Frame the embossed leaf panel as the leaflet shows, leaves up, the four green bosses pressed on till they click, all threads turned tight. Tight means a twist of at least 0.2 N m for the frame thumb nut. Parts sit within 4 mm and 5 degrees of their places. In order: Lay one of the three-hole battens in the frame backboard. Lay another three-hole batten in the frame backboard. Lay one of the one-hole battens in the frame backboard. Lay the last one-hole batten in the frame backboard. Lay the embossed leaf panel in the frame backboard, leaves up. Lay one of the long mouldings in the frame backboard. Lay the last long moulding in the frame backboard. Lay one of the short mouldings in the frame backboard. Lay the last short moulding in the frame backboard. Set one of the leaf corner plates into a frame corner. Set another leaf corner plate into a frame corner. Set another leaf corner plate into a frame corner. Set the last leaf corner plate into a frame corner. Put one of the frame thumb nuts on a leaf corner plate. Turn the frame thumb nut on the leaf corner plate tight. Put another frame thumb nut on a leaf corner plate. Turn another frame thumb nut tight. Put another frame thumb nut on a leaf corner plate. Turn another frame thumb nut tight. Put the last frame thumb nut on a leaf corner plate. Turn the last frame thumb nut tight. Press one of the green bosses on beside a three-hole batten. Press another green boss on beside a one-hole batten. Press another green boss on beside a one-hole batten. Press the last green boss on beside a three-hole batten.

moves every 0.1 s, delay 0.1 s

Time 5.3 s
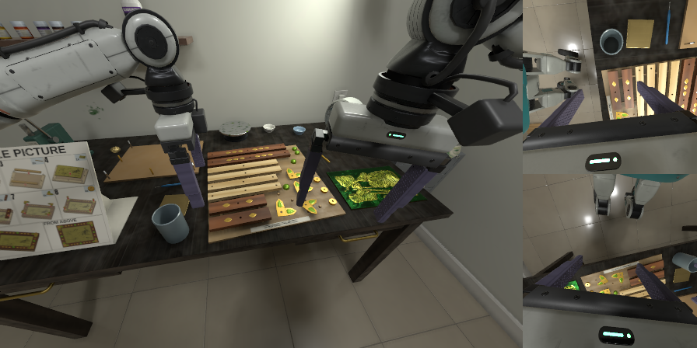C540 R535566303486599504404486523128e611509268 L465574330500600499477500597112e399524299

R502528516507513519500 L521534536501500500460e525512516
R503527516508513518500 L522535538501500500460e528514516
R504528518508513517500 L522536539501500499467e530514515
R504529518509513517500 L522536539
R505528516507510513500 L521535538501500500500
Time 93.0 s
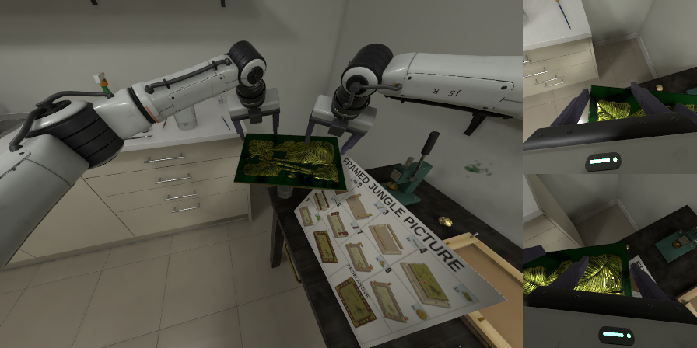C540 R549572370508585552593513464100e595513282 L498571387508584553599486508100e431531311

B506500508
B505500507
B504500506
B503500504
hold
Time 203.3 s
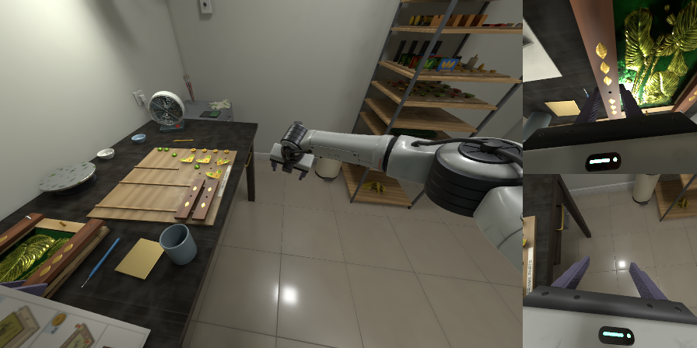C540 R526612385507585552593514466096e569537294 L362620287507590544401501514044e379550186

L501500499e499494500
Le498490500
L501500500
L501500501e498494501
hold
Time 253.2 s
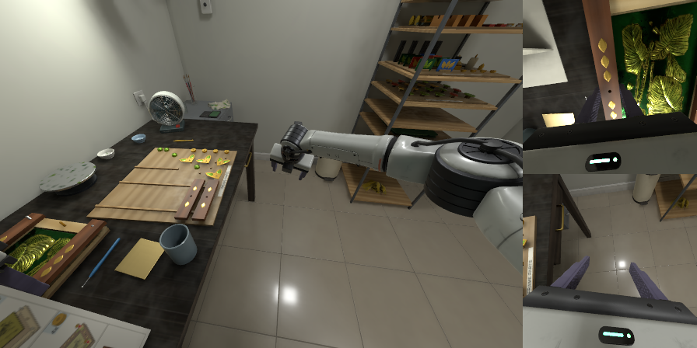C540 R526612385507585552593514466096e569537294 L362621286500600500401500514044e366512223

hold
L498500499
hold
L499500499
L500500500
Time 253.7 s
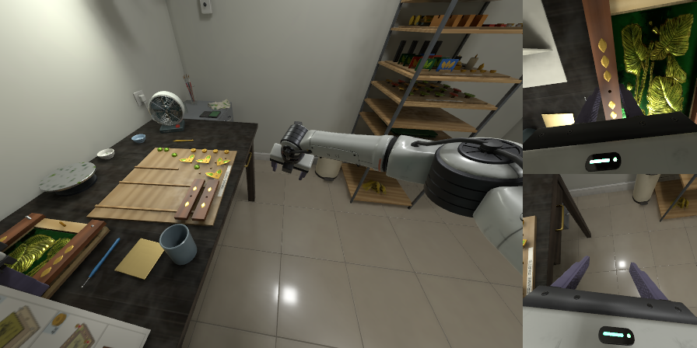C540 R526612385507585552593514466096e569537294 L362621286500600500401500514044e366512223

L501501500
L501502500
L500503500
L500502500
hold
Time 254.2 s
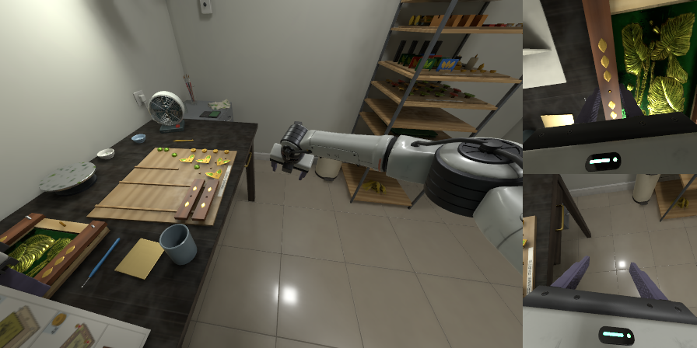C540 R526612385507585552593514466096e569537294 L362622286500600500401500514044e366513224

hold
L501503500
L501506500500500500510
L500504500500500500508
hold
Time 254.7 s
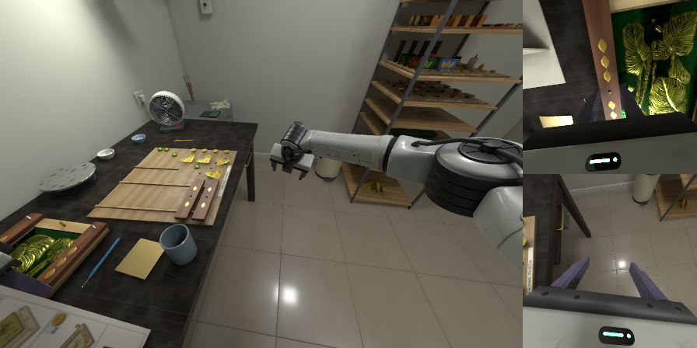C540 R526612385507585552593514466096e569537294 L362624286500600500401500514044e366513224

hold
hold
hold
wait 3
Le498509495
Le497515490
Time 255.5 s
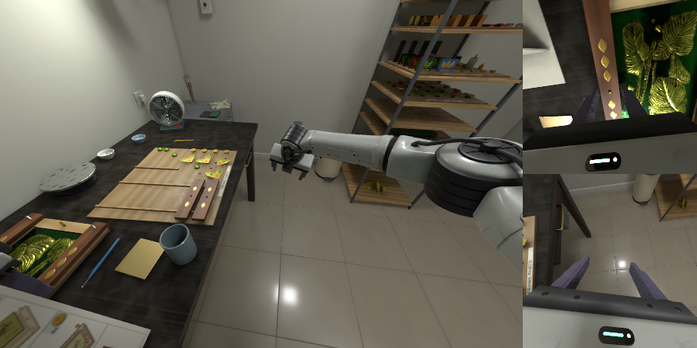C540 R526612385507585552593514466096e569537294 L362624286500600500401500514052e365515223

Le497516490
Le498515491
Le498516491
Le498517491
Le499516492
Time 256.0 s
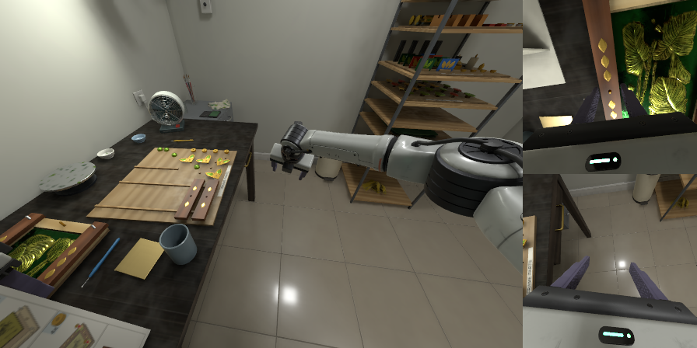C540 R526612385507585552593514466096e569537294 L362624286500600500401500514052e364524218

Le499517493
Le499519494
Le500516493
Le500518495
Le500520494
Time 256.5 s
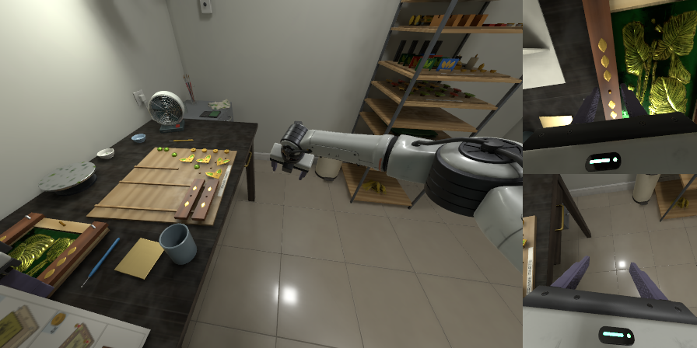C540 R526612385507585552593514466096e569536294 L362623286500600500401500514052e364531215

hold
Le500506498
hold
hold
hold
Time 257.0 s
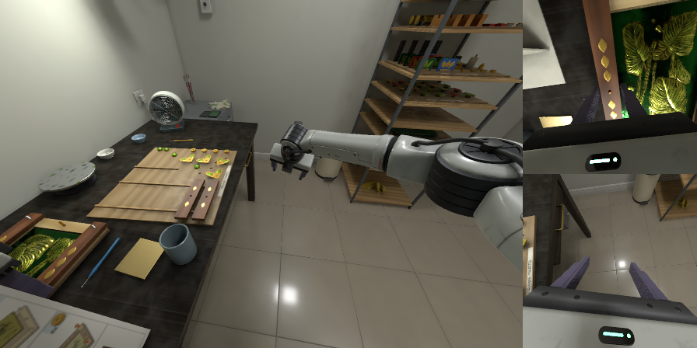C540 R526612385507585552593514466096e569537294 L362623286500600500401500514052e364537213

hold
L501486502
L505473506500500500503
L517474518
L530481533
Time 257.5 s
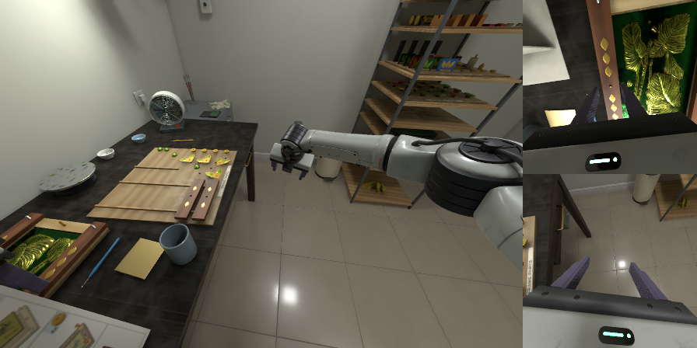C540 R526612385507585552593514466096e569537295 L365615290500600500401500514052e364537216

L538490543500499500500
L542498546
L542501547500499500500
L542501548500498499500
L543501547
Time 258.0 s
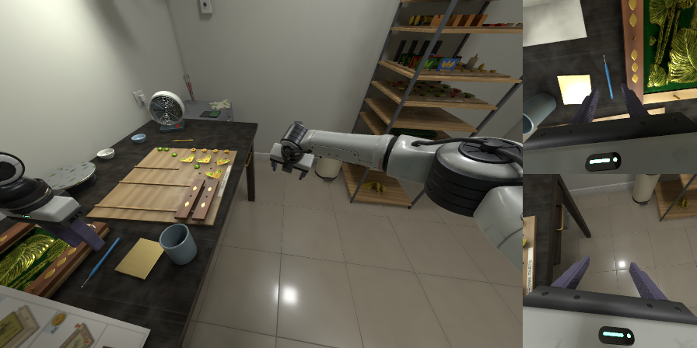C540 R526612385507585552593514466096e569537294 L388612315500600499401500512055e362538245

L543500547501499500500e513502558
L542500548501499500500e518499557
L542500548501499500500e524498555
L543500547501499500500
L543500547501499500500
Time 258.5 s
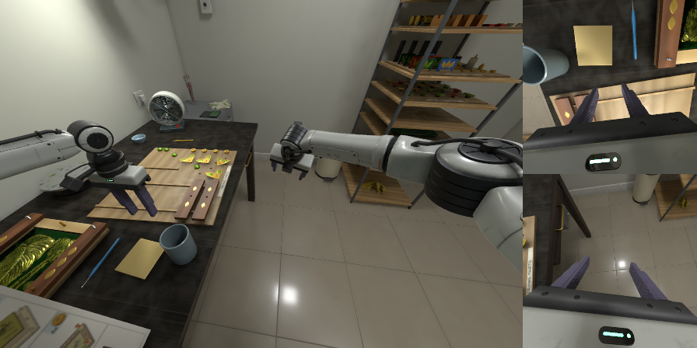C540 R526612385507585552593514466096e569537294 L409613339500600499400500510055e371538271

L541501546501499500500
L539501544501499500500
L533501537
L524501528
L512500515e516498512
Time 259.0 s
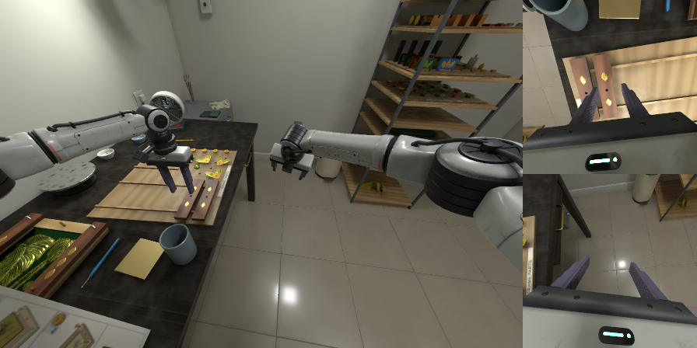C540 R526612385507585552593514466096e569537294 L431613362500600499400500508055e392539296

hold
L499500500
L499501500
hold
hold
L499511500
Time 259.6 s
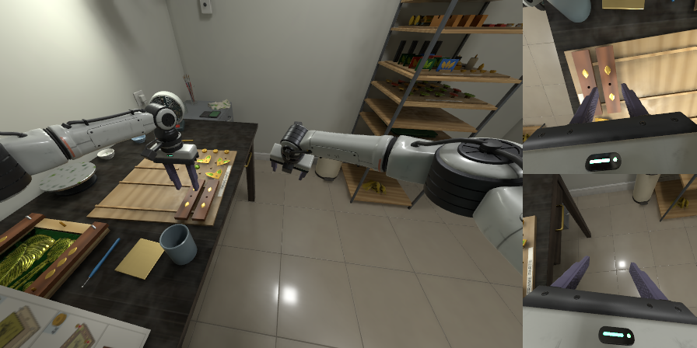C540 R526612385507585552593514466096e569537294 L432613364500600500400500508055e396539299

L498521500
L499523500
L500519500
L500516500
L500514500
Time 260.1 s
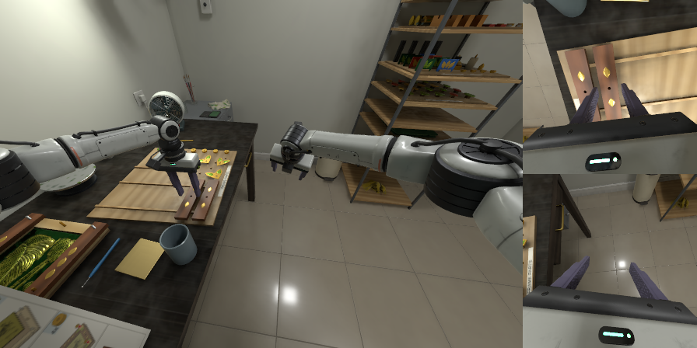C540 R526612385507585552593514466096e569537294 L432623364500600500400500508055e397544299

L500508501
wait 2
L500499500500500500460
L500500500500500500460
L500500500500500500460
hold
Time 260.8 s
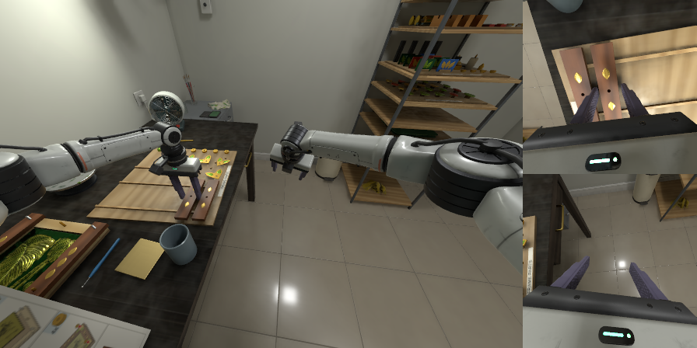C540 R526612385507585552593514466096e569537294 L432626365500600500400500508055e398545299

hold
L500500500500500500490
L500500500500500500490
L500500500500500500490
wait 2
L500492500
L499483499
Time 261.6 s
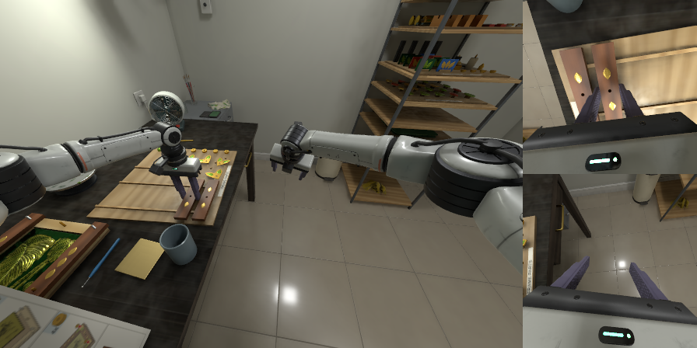C540 R526612385507585552593514466096e569537294 L432625365500600500400500508044e397545299

L493472498500498500500
L484467497500495500500e488484493
L466476493500487499500e479487486
L448489489499479499500e472495477
L440498487499473500500e472498475
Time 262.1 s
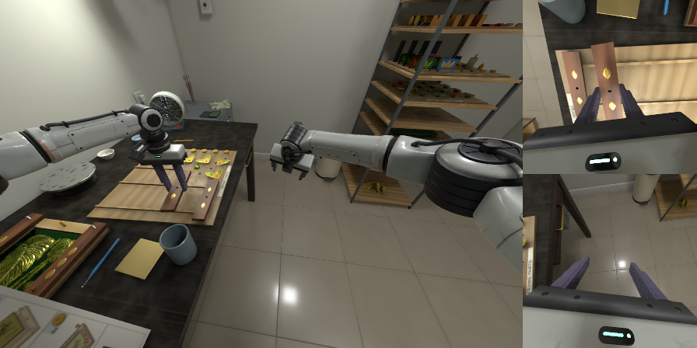C540 R526612385507585552593514466096e569537294 L420613362500600500400500493044e391539295

L438500487500470501500e475499475
L439500487500467500500e478500477
L439500488500465500500e482499479
L438501488500465500500
L439500488500466500500
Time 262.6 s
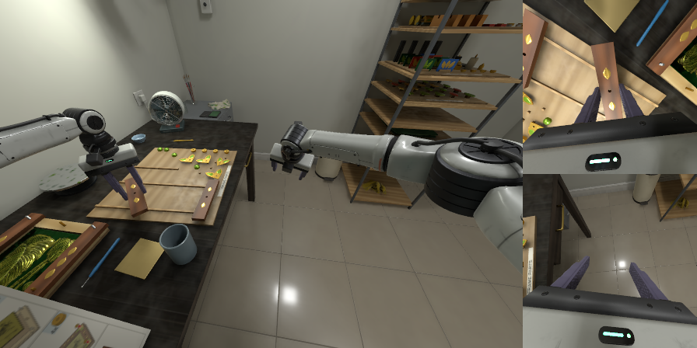C540 R526612385507585552593514466096e569537294 L383612354501600500428501431044e376538280

L439500487500467501500
L439501487499468501500
L440501487500471501500
L444500489500476501500
L452500490500483501500
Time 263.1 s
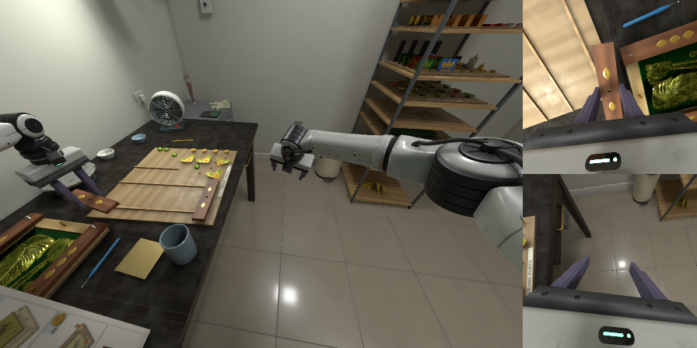C540 R526612385507585552593514466096e569537294 L349613347501600500477500403044e374540277

L465500493500491501500
L481500497500496501500
hold
L500500501500501501500
hold
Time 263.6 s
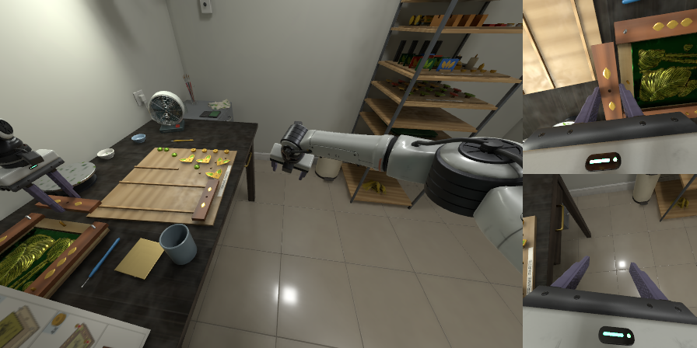C540 R526612385507585552593514466096e569537294 L340613345500600500486500401044e377540280

hold
L498499487
L496500474e477494465
L495503470
L497506475
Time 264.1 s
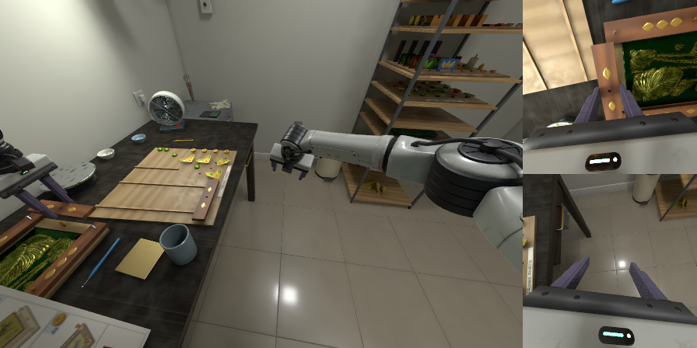C540 R526612385507585552593514466096e569537295 L338614337499600500486500401044e370539269

L498508485
L499508495
L500508500
L500507501
L500505500500501502500
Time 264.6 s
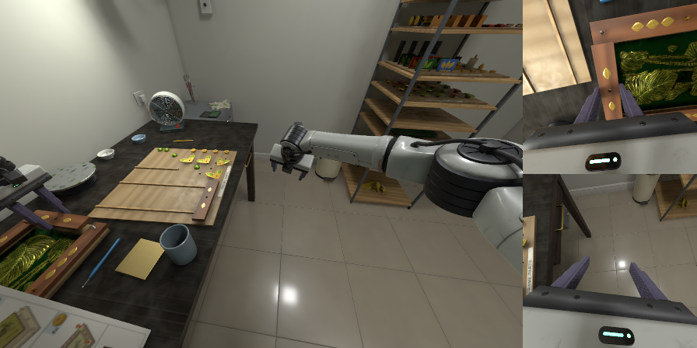C540 R526612385507585552593514466096e569537294 L338618333500600500486500401044e368540265

L500502500501501504500
L500502500501500503500
L500503500
L500503500
L501502500
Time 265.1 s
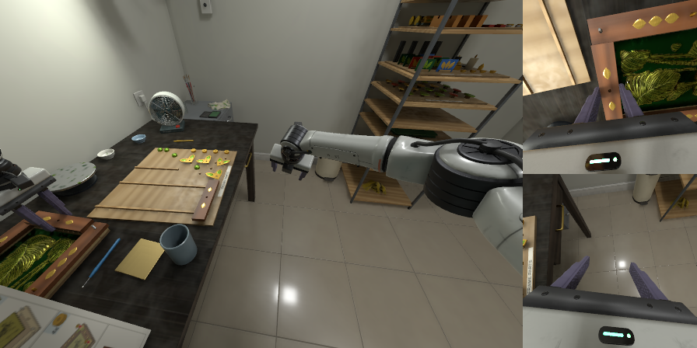C540 R526612385507585552593514466096e569537294 L338620333496600501485500401044e367540263

L501503500500500498500
L500504500499500496500
L500503500
hold
hold
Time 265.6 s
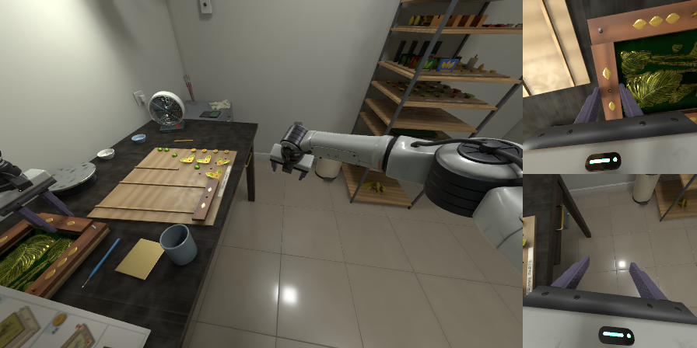C540 R526612385507585552593514466096e569537294 L338622333500600500485500401044e368541265

hold
L499504500
L499508500500500500510
L500506500500500500508
hold
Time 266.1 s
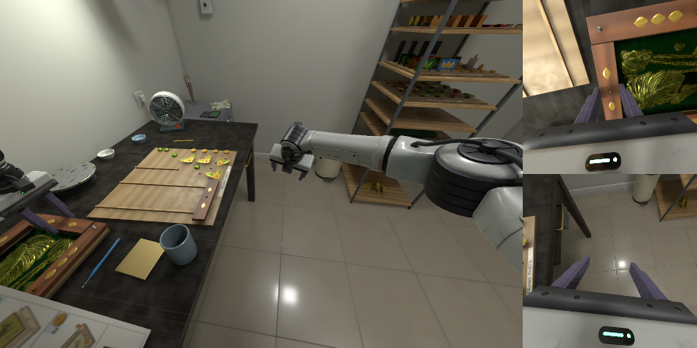C540 R526612385507585552593514466096e569537294 L338624333500600500485500401044e368542266

hold
hold
hold
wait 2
L501487500
L506474502500501500505
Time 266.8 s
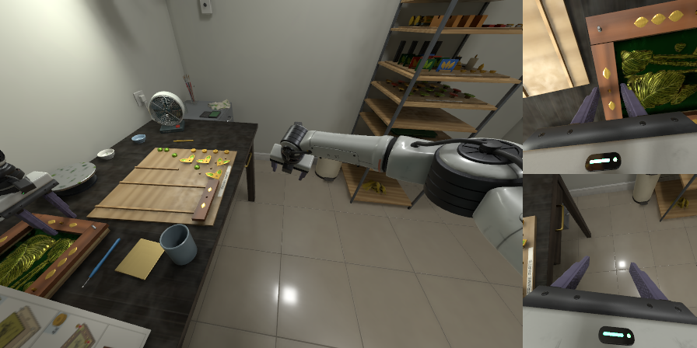C540 R526612385507585552593514466096e569537294 L338623333500600500485500401052e368541265

L522473507500505500500
L539480511500511500500
L551490514500517500500
L557497516500521500500
L560501517499523500500e505498513
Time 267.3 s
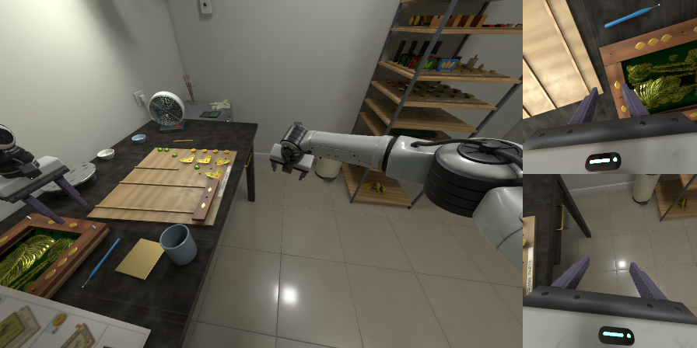C540 R526612385507585552593514466096e569537294 L356613338499600500466500406057e368539264

L560501516499525499500e507497518
L559500516500527499500
L559501517500528499500
L559501517500528499500
L559501516500528499500
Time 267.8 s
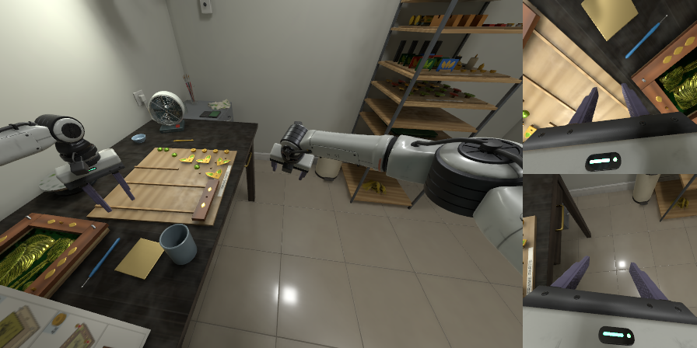C540 R526612385507585552593514466096e569537294 L390613347500600500424500435057e374539276

L559500516500528500500e520498528
L559500516500527500500
L559500517500526499500
L558501517500524499500
L557501516500521500500
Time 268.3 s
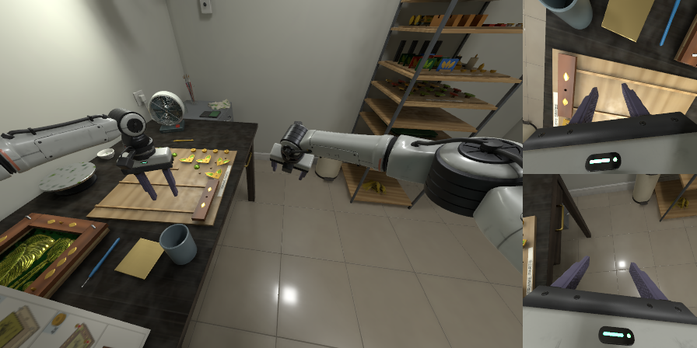C540 R526612385507585552593514466096e569537294 L423613357500600500402500482057e388539293

L554501515500518500500e536499527
L545500512501513500500
L534500509501507500500
L518500505501503499500
L505500502
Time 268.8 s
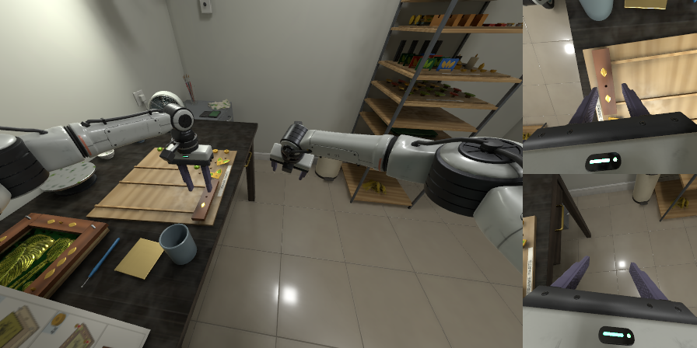C540 R526612385507585552593514466096e569537294 L446613363499600500400499507057e403539302

hold
hold
hold
L500511500
L499522499
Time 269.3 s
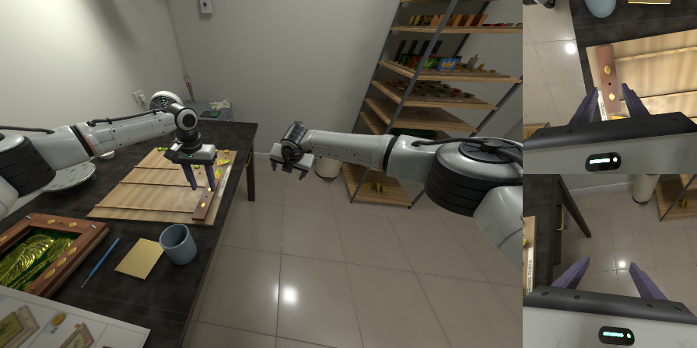C540 R526612385507585552593514466096e569537294 L448613363500600500400500508057e403539303

L499523499
L500518500
L500515500
L500514500
L500508500500500500500
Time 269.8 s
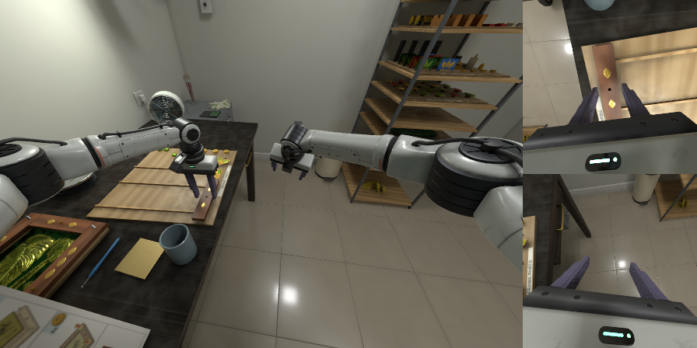C540 R526612385507585552593514466096e569537294 L447624363500600500400500508057e404545303

L500503500
hold
L500500500500500500460
L500499500500500500460
L500499500500500500460
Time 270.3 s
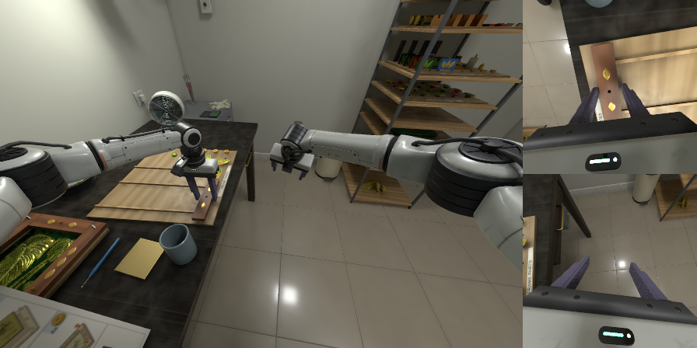C540 R526612385507585552593514466096e569537294 L447626363500600500400500508057e404545303

L500500500500500500460
L500500500500500500490
L500500500500500500490
L500500500500500500490
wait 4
L500492500
L499483500
L495473497500499500500e493483498
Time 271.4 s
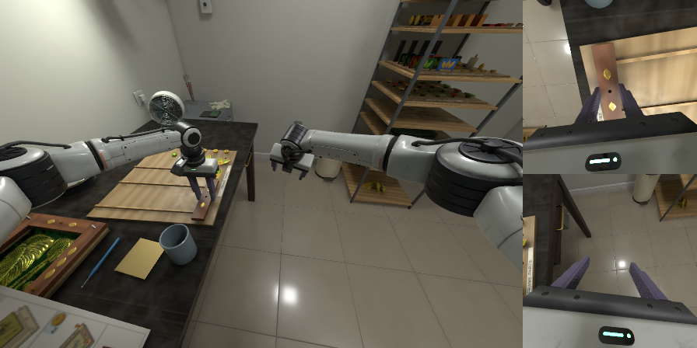C540 R526612385507585552593514466096e569537294 L447623363500600500400500508044e403544303

L488468492500498500500e485482493
L471475483500494500500e470489482
L456488474499489500500e460493473
L449497469499486500500
L449500468499485500500
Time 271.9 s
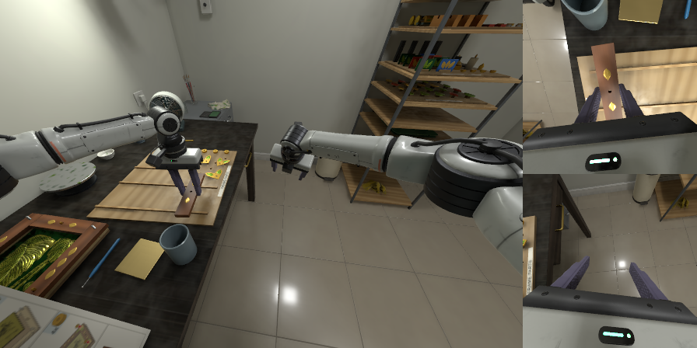C540 R526612385507585552593514466096e569537294 L432612354500600501400500495044e386538291

L449500467499484500500
L449500467499483500500
L449500466499482500500
L450500465499482500500
L451501464499481500500
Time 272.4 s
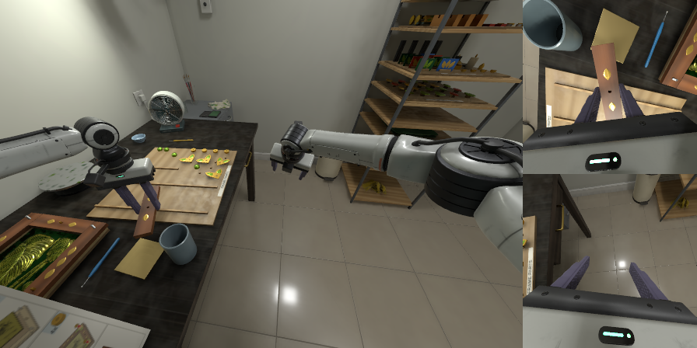C540 R526612385507585552593514466096e569537294 L404612336500600500407500463044e368538266

L452501463499480500500
L453500463500480500500
L454500462500480500500
L455500460499480501500
L455500459499481501500
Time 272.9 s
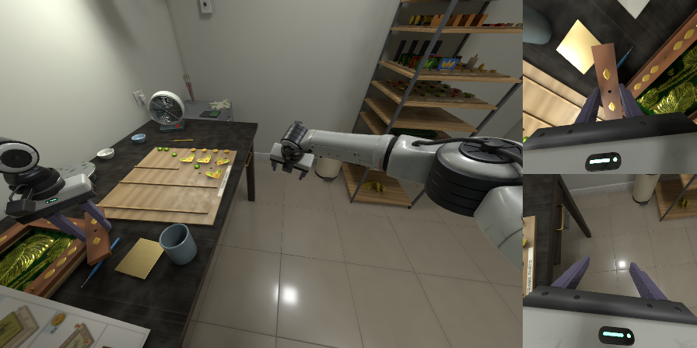C540 R526612385507585552593514466096e569537294 L377612315500600501428501431044e362537238

L456500458499481500500e500500455
L457500457500481500500e503502456
L458500457500482500500e505500459
L459500456499482500500e507499463
L460501455499483501500e509500466
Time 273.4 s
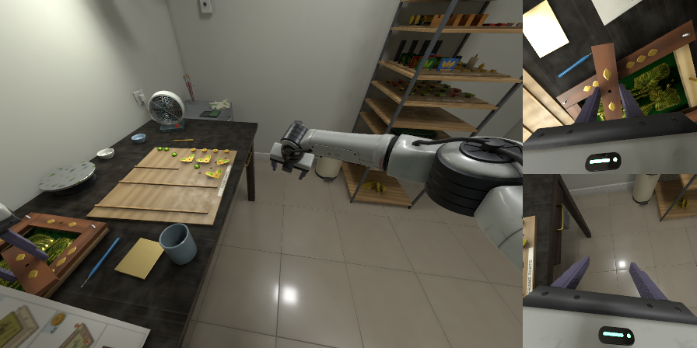C540 R526612385507585552593514466096e569537294 L353613291501600501457501410044e364537215

L461501454499485501500e510500468
L462500455500486500500e510500473
L464500458500488500500e509500478
L470500465499492501500
L477499474499495501500
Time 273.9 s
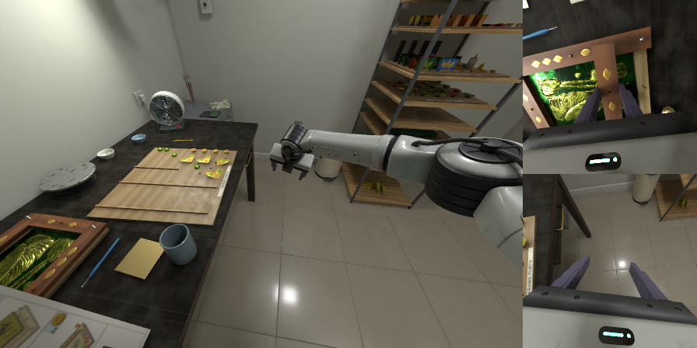C540 R526612385507585552593514466096e569537294 L332613266501600500483501401044e369537201

L488499486
hold
L500500500
L500500501
hold
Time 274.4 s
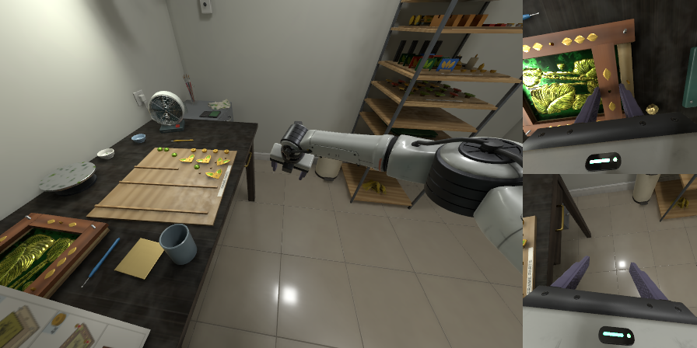C540 R526612385507585552593514466096e569537294 L328613261500600500486500401044e369537199

hold
L498500487
L496500473
L496503470
L497507474
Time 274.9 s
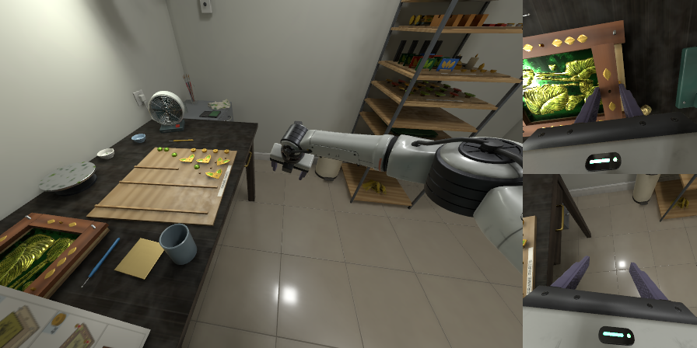C540 R526612385507585552593514466096e569537295 L326613252500600500486500401044e373536194

L498509485
L499509495
L500508500
L500506501e501505500
L500504500501500502500
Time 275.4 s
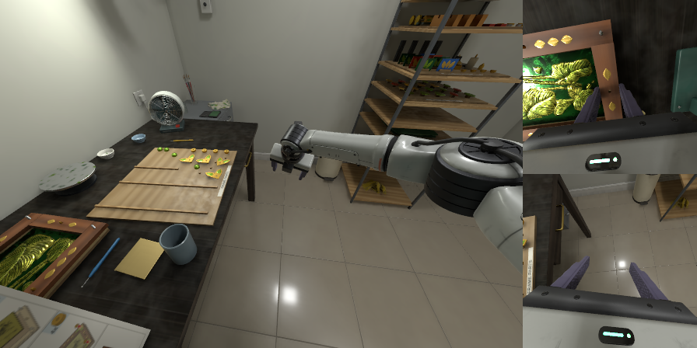C540 R526612385507585552593514466096e569537294 L326618248500600500486500401044e374538192

L500503500501500503500
L500503500
L500503500500500501500
L500502500
L501501500
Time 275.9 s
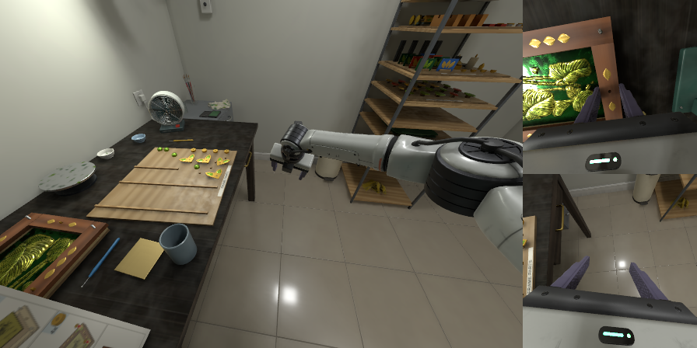C540 R526612385507585552593514466096e569537294 L326620248496600501486500401044e375538190

L501503500500500498500
L500505500500500496500
hold
hold
hold
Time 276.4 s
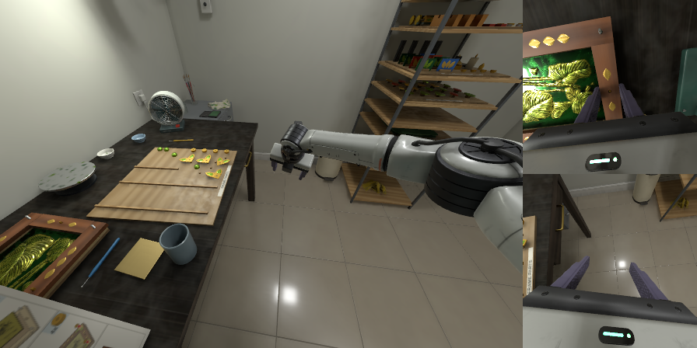C540 R526612385507585552593514466096e569537294 L326621248500600501485501401044e374539192

L500504500
L500508500499500500510
L499506500499500500508
hold
L500500500
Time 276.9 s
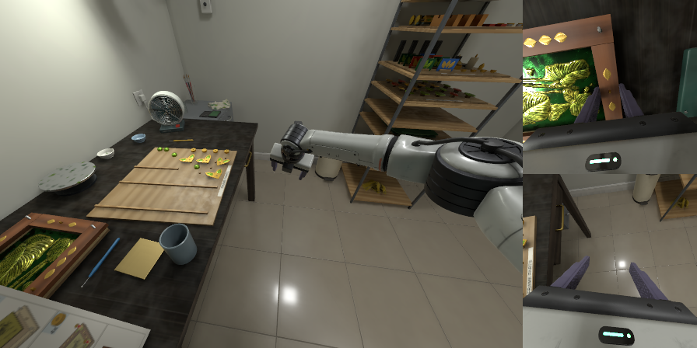C540 R526612385507585552593514466096e569537294 L326624248500600500486500401044e373540193

hold
hold
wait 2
L501486502
L504472506500501500513
L516473519500506500500
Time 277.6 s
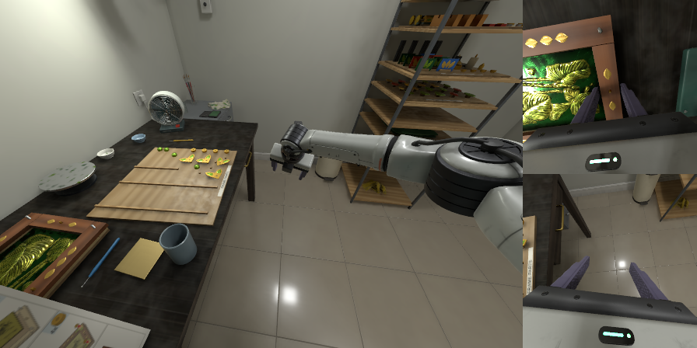C540 R526612385507585552593514466096e569537294 L326621249500600500486500401052e374539192

L528481536500512500500e494498509
L535491547500518500500
L538498551500522499500
L539500551500524499500
L539500551500525500500
